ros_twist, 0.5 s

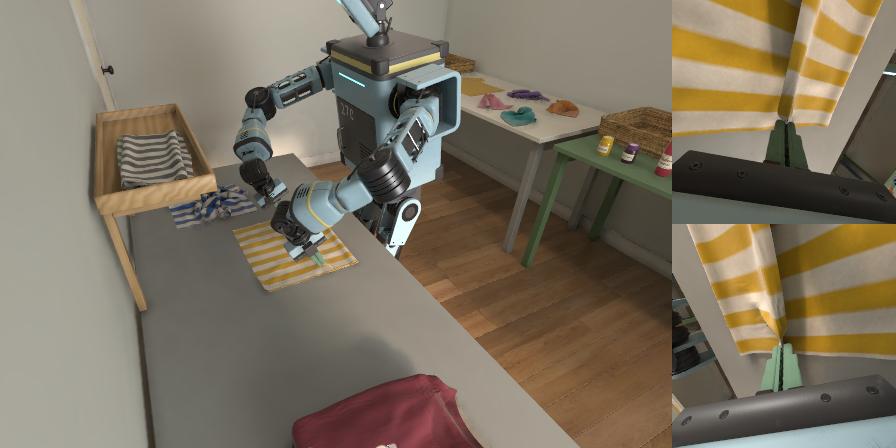R 343 -42 837, -46 -1 -89, 89 1 -46, 2. L 345 275 839, -46 0 -89, -89 0 46, 2. Base. Camera 715 1145 1611, -36 -75 -56, -90 44 0

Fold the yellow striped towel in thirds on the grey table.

right_twist: {linear: {x: 0.003, y: -0.001, z: -0.005}, angular: {x: 0.01, y: -0.03, z: 0.00}}
right_gripper: {position: 0.030}
left_twist: {linear: {x: 0.001, y: -0.001, z: -0.005}, angular: {x: 0.00, y: 0.00, z: -0.01}}
left_gripper: {position: 0.030}
cmd_vel: {linear: {x: 0.000, y: 0.000}, angular: {z: 0.000}}
